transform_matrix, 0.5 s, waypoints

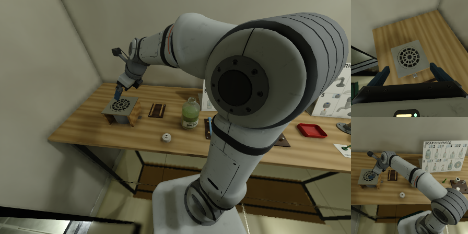R 508 274 206, 32 50 -80, 84 -54 0, 110. Camera 2 134 524, 67 -13 -73, -20 -98 0
matrix: 0.432 0.843 0.319 0.508 0.677 -0.537 0.503 0.274 0.596 -0.001 -0.803 0.206; gripper: 0.110

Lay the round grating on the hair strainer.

done
